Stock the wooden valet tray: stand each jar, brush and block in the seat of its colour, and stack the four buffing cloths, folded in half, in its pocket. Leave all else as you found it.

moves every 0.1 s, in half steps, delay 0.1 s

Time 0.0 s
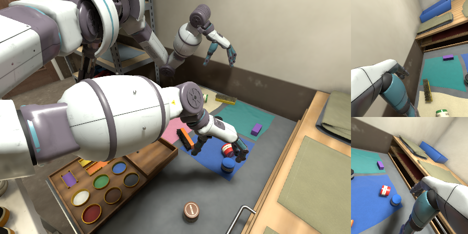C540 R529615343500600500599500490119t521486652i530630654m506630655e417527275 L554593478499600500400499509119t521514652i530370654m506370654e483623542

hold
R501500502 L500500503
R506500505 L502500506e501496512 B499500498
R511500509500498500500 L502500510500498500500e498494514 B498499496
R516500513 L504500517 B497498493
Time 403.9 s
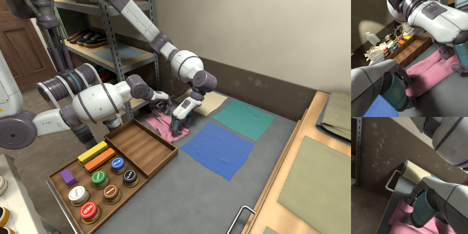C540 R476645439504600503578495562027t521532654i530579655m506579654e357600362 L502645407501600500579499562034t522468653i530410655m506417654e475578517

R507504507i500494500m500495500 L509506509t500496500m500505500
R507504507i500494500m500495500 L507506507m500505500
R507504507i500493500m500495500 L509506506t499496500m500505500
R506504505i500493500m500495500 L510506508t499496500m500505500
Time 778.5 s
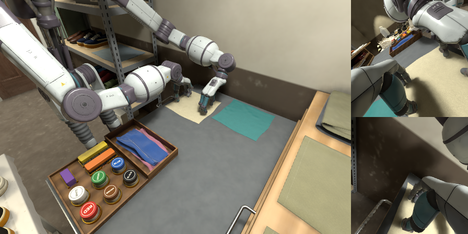C540 R506644478501600501567499574061t521517653i530598655m506598654e414585372 L540644449499600499567502574060t521482653i530402655m506402654e480565536

R499502498 L499504498
R498508497 L495508496
R495512496 L493514493
R495514496 L493514493
R497514495 L495512493
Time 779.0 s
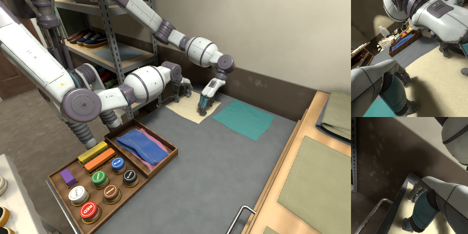C540 R506645478501600501567499574060t521518653i530598655m506599654e414585372 L539645448499600499567502574060t521482653i530402655m506402654e480566536

R498512497 L498512497500502500500
R498510497i500499500 L499510498
L499508498t501498500i500499500
Rt501498500m500499500 L499506498
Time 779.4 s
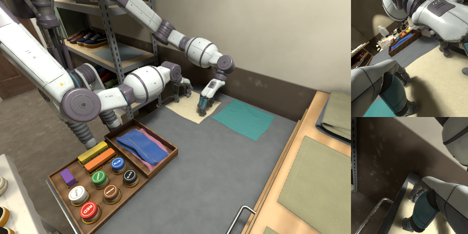C540 R506645478501600501567499574060t521519653i530599655m506599654e413585372 L538645448499600500567501574061t521484653i530403654m506402654e480566535

R500508497 Lt501497500
Rt501497500i500498500 Li500498500
Rm500498501 Lt501496500
R498506497t502497501
Ri501498500 Lt501495500
hold
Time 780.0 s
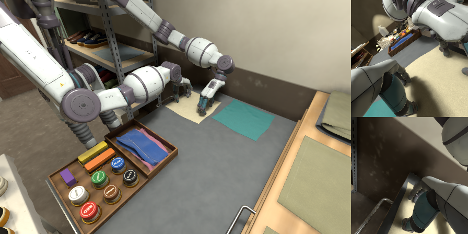C540 R506645478501600501567498574061t521517653i530598655m506599655e413585371 L538645448500600500567501574061t521484653i530402654m506402654e480566535

Rt501500500i500498500m500497500 Lt500496500i500500501m500501500
R497508495t500505500i500495500m500494500 L498506497t500494500i500505500m500505500
R495508493t500508500i500492500m500490500 L494506495t500490500i500508500m500508500
R494508492t500511500i500490500m500499499 L494506495t500488500i500511500m500510500
R494508492t500512500i500489500m500500499 L493506493t500487500i500512500m500511500
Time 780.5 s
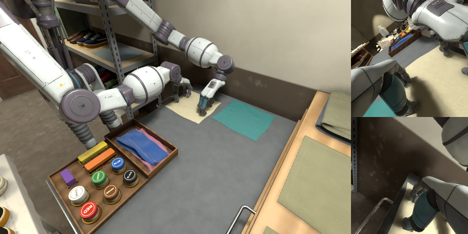C540 R505645477502600501567498574055t521520654i530592655m506597655e413585371 L538645447499600500567501574057t521483653i530406655m506407654e480566535

R495508493t500512499i500489500 L494506492t501488500i500512500m500511500
R497506495t500512499i500495500 L495506493t500489499i500507499m500505500
R497506495t500502499i500499499m500499500 L495506493t500487499i500506499m500504500
R495506493t501508498i499492498m500494499 L493506493t501493499i500504499m500501500
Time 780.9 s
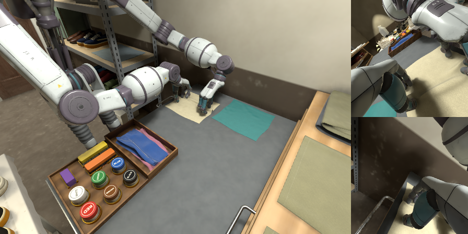C540 R504645476501600501567499574038t521531653i530582655m505597654e412586370 L537645446500600500567500574036t521475654i530418655m506419654e480567535

R495506493t501516495i499485496m500491498 L491506491498500501500t501484497i500510498m500505499
R494506492t502522494i499482495m501489498 L491506491t503475493i500516496m500508497
R495506493t502519494 L491506491t503474492i500515495m500509497
R495504493t501511497i500493498m500494500 L494504492t502483495i500511497m501507498
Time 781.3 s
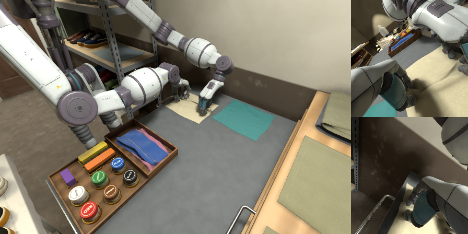C540 R503646475501600501567499574013t522546649i529569651m506589653e411586369 L536646445500600500567500574014t522460651i530429652m506424653e479567535

R494506495t501508498i500492498m500496500 L497502495t500493499i500505499
R494508495t501506499i500491498m500496500 L495504496t500496500i500504500m500502501
R494508495t501506498i500490497m500496499 L494506495t500499500i500503500
R494506495t500504500i500493499m500497500 L493508493t500501501i500502501
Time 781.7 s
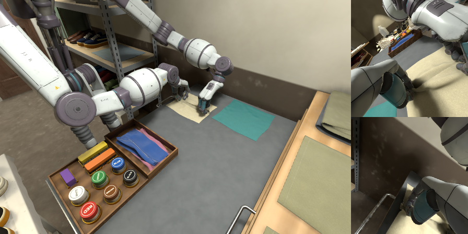C540 R502646474501600501567498574000t523554648i529566652m506583653e410586367 L535646444499600499567501574000t523452650i530433652m506430652e479567535

R493508493t499484505i501514503m500496502 L493508493t499502501i500500501m500500501
R500502500500500500500i501516503 L501500502t499502501m500500501
R504502502i501517503 L504502502t499500501m500501501
Rt500492502i500512502 Li500500501
